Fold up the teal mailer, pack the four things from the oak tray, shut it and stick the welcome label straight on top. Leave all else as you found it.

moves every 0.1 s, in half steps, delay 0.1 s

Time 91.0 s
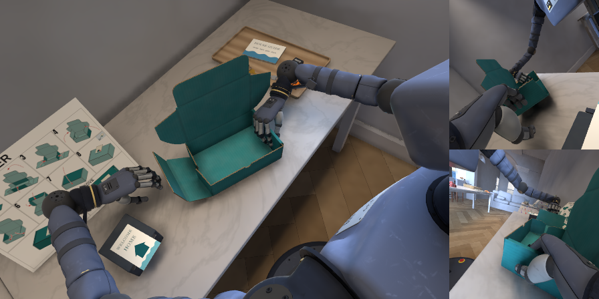C557 R512694377500584445426464444003t520537624i520556627m504553625r488551621l473550609e592654378 L425679332541588523423547457044t515483624i521424626m504424625r488424622l473422609e431641253

L558500535489500517500t501485497i500509498m500505499e496494493
L561494536491500514500t502474493i500514497m500508498
L563492536493500514500t500503500i500498500m500500501
L562488534494500511500m500496501
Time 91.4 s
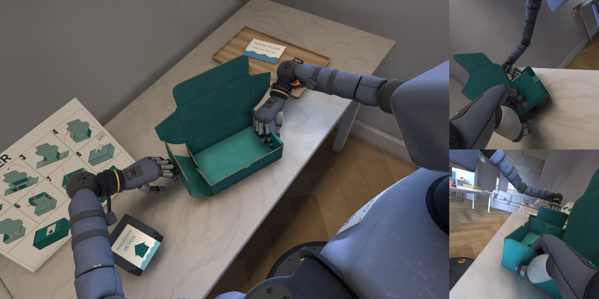C557 R512694377500584445426464444003t520537624i520556627m504553625r488551621l473550609e592654378 L437680339530594516418534454022t516469622i521434624m504429624r488425622l473423609e430640252

L562486534494500509500m500493502
Rt499524490r499500500 L562490534491500508500
L560500532489502504500m500496501
L555516529482504500500i500499500
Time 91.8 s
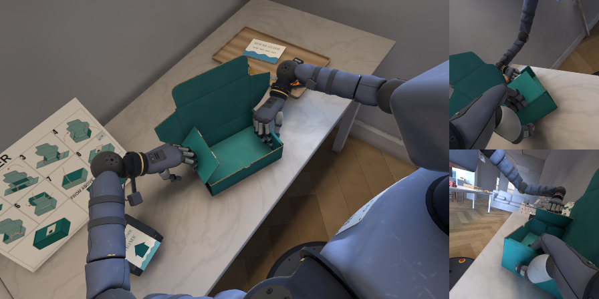C557 R512694377501584446426464444003t520537624i520556627m504553625r488551621l473550609e592654378 L450677345522597511415524453038t515480624i521427625m504427625r488425622l473423609e431641255

Rr501499500 L552532526474506493500i501494501
L538544517470508486500m500493502
L524548507471508479500i500499500m500494501
L508544498476508474500m500497501
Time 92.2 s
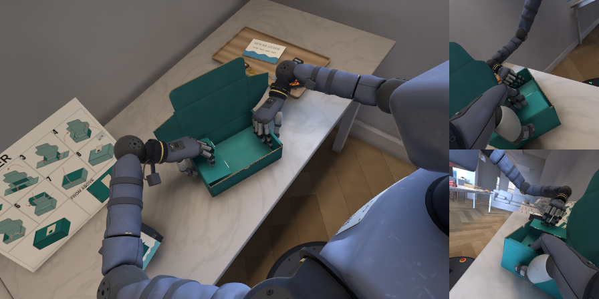C557 R511694377502584446426465443003t520537624i520556627m504552625r488550621l473550609e591654378 L460682350526596494414521453040t515481624i521426625m504424625r488425622l473423609e434643267

L501540494481508469500t500499500m500499500l500502500
L499534494483508469500t500491499i500503500m500504499l500505500
L497528495486508472500
L495518495492506481500t500491499i500503500m500504499
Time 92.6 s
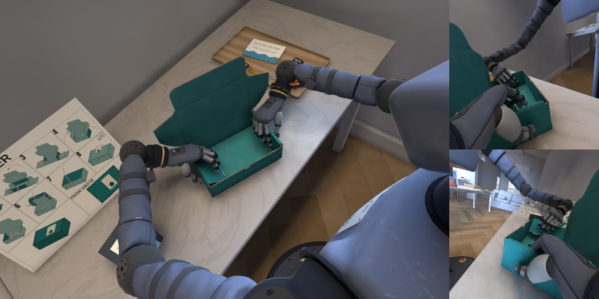C557 R511694377502584446426465443003t520537624i520556627m504552625r488550621l473550609e592654378 L462689348545587478417531454042t515481624i521426625m504422626r488424622l473425609e440646276

L497510495496504491500t500491499i500503499l500500499
L497506495497502496500t500491499i500504500m500503500r500501500
L495506495497502496500t501492499r500502500l500501500
L493506495t501491498i500506499m500504499
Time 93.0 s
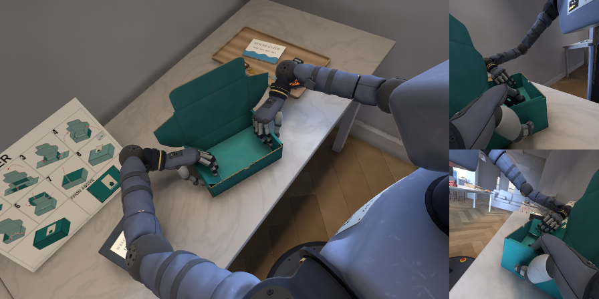C557 R511694377502584446426465443003t520536624i520556627m504552625r488550621l473550609e591654378 L461691346552581473419537455033t515475623i521429625m504426625r488425622l472427609e442647281

L491508496t501491498i500508498m500505499r500502500
Lt501491498i500509498m500505499r500502500
Lt501491498i500509498m500505499l500501500
Rt498524490m500495498r500499499 Lt501490498i500510498r500502500
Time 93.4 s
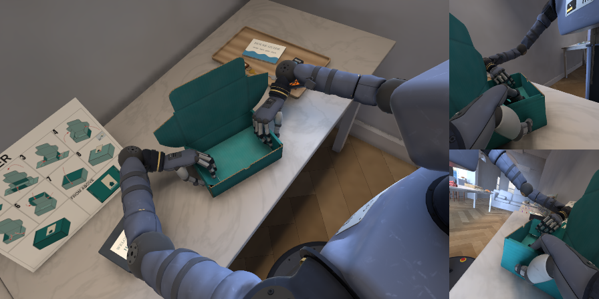C557 R511694377502584446426465443003t520536624i520556627m504552625r488550621l473550609e591654378 L460692346552581472418538456026t515471623i521431625m504429625r488427622l472428609e442647282

Lt501489498i499510498m500505499r500502500
Lt501487497i499511497r500502499l500501500
L495504497t501486496i500512497m500506499r500503499
L495512497t502485495i500513496l500501500
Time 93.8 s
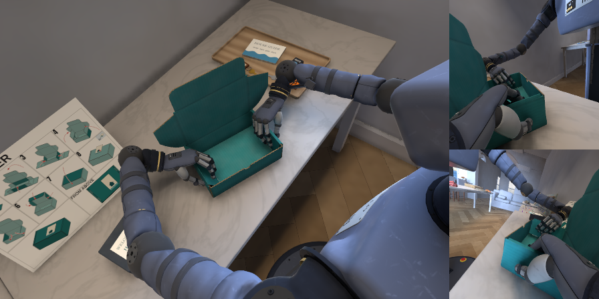C557 R511694377502584446426465443003t520536624i520556627m503552625r488550621l473550609e591654378 L460692346552581472418537456023t515469623i520432625m504431625r488430621l472429609e442646282

L495520495t502484495i500514496m501507498l500501500
L497528495t501483495i499514496
L496534493e504504501
R502514500495502503500m501495497r499500500 L498542490493496497500t501481493r500501500l501501500
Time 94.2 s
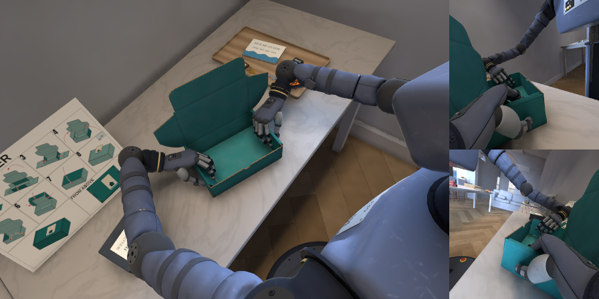C557 R511694377502584446426465443003t520536624i520556627m503552626r488550621l473550609e591654378 L460693346551582473418538457019t517467623i521433625m504433625r488432621l472430609e443646282

L498548490
L500548490t500480492m500505498r500502500l501501500
hold
Lt499480493i500515496m500505499r500502500l501501500
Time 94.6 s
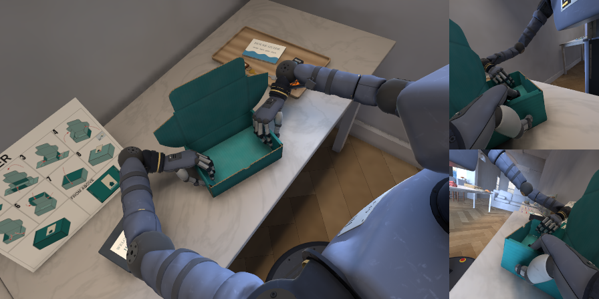C557 R511694377502584446426465443003t520536624i520556627m504552625r487550621l473550609e591654378 L459693346549584476417537459015t519464621i521434625m505434624r488433621l471431609e442646282

L502544489
Lt499480492m500505499r500502500l502502500
Lt499480491i499514495r500502500
Lm500502499r500502500
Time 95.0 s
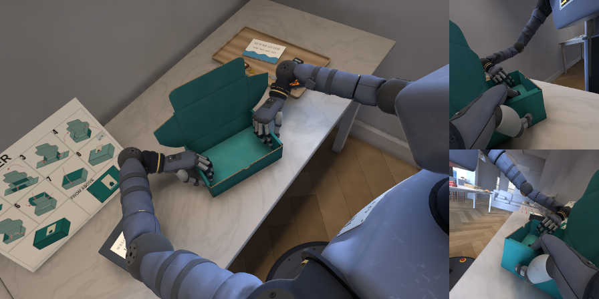C557 R511694377502584446426465443003t520536624i520556627m504552625r487550621l473550609e591654378 L459694346548584476416537460008t520461621i521437624m505438623r488435621l471432609e442646282

Lt499479491r500502500
Lt499479490i499511496m500501499r500502500
Lt499478490r500503500l501502500
Lt499477489i499511495
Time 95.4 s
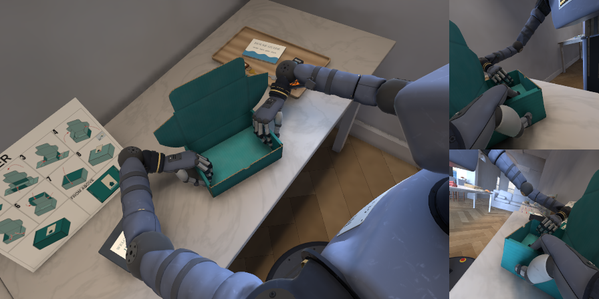C557 R511694377502584446426465443003t520536624i520556627m504552625r487550621l473550609e591654378 L458694345547585475415536461004t520460620i521441623m505440622r488437621l471433609e442646282

L507536492r500503499
L505532495488492490500t498481492i500509497r500502500l502502500
L504526499492494493500t498484494i500507498m499499501r500501500
L504518501495494495500t498487495i500506498m499498501r500499501
L505514503497494495500t497489496i500506498r500497501
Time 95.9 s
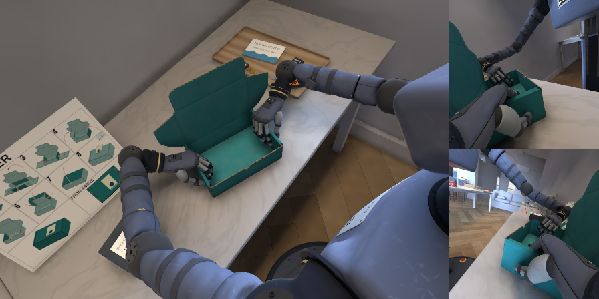C557 R511694377502584446426465443003t520536624i520556627m504552625r487550621l473550609e591654378 L458694346546585476415536462004t521459620i520440624m505440622r488441620l471434609e442645282

L505512503497494495500t497490496
Li500505498m500499500l501501500
Lt496491497
Li500504498m500499500r500501500
L505514503t497491498i500504499
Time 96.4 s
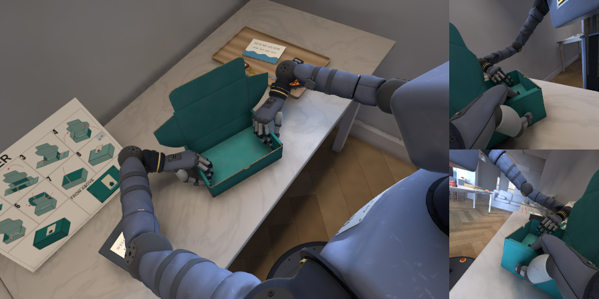C557 R511694377502584446426465443003t520536624i520556627m504552625r487550621l473550609e591654378 L458694346547585476415536462006t521460620i521440624m504438623r488438621l472435609e442646282

L504520501t497492497i500503499l500501500
L504526499r500499500
L504532499t496493498m500499501
L504536497l501501500
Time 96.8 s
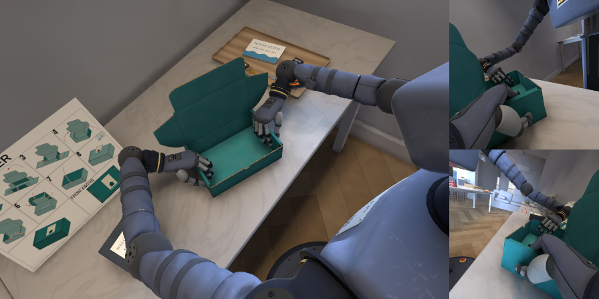C557 R511694377502584446426465443003t520536624i520556627m504552625r487550621l473550609e591654378 L458694346547585477415536462006t521460620i521440624m504438623r488439621l472435609e442646282

L503542495
L503544493t495493498r500501500
hold
L505540493t495493498i500502499
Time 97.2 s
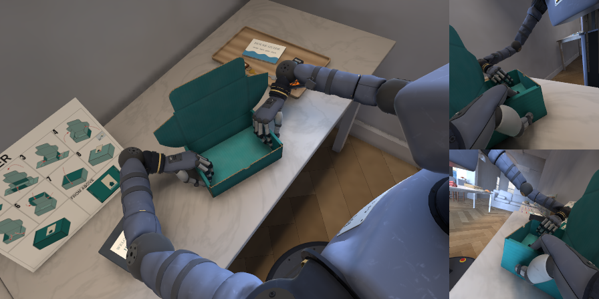C557 R511694377502584446426465443003t520536624i520556627m504552625r487550621l473550609e591654378 L458696346546586479414537464007t522461621i521440623m504437624r488438621l471435609e442646282

hold
Lr500499500
hold
hold
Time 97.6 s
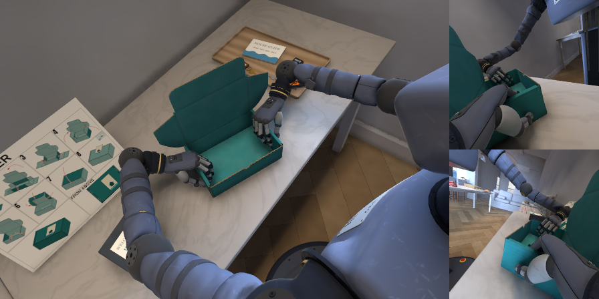C557 R511694377502584446426465443003t520536624i520556627m504552625r487550621l473550609e591654378 L458696346545587480414536464007t523461621i521440623m504437624r488439621l471436609e442646281

hold
R502512500496502501500t498526489i500483493r501499500 L503530495489496494500t495491497i500504499r500501500
R500510500t498527488i500482493 L501524496491498496500t495489496i500505499m500501499
R500506500498500502500 L502516498493498495500t495486495i500508498m500504499r500503499l501502500
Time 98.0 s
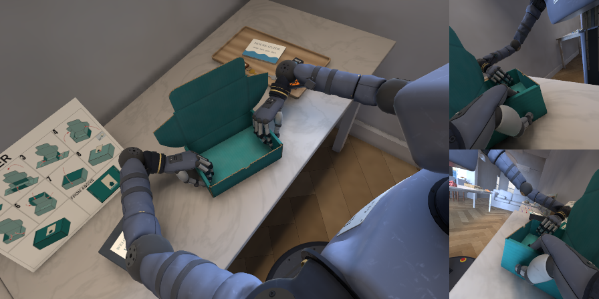C557 R511694377502584446425466443003t520536624i522556627m504552625r488550621l473550609e591654378 L458696346544587480414536464007t523460621i521440623m504437624r488438621l471436609e442646281

R500504500498500502500 L502510500495498495500
R500498498 L502502502497498496500
R500490500 L501494504l502502500
R501478506496498503500 L503484504499496496500t496485495i499510497m500502500
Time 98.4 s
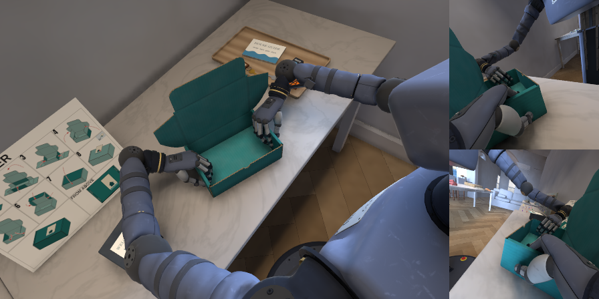C557 R511694377503585447425466443003t521536624i524556627m504552625r488550621l473550609e592654378 L458696346544588480413535465004t522459621i521440624m504441623r488441620l471437609e441646280

R500468512498496502500 L505474505499494496500t496485494i499511497l501501500
R500460520498494502500 L510464508500490498500l500501500
R500456531496490503500 L513454514502488498500t496484494i500512496m500502500e486490481
R501454533497490505500 L515452515502486498500
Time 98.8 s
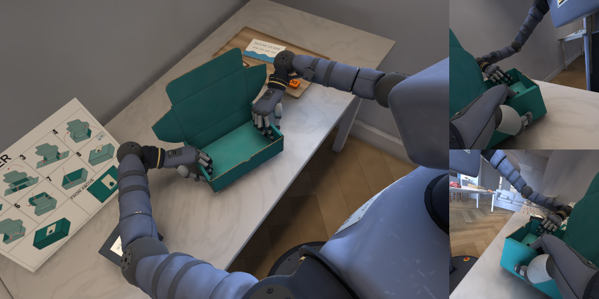C557 R512687381505585447427467440003t521536624i524556627m504552625r488549621l473550609e590651380 L460689348545587481415535461003t522459621i521440625m504442623r488441620l472439609e440646279

R500458529499492504500 L513458516500488498500t497484493l500501500
R500472518498494502500 L510472510502492500500
R500486508 L505486505
Rt497528488i495481492m500496498r500499500 L502498502
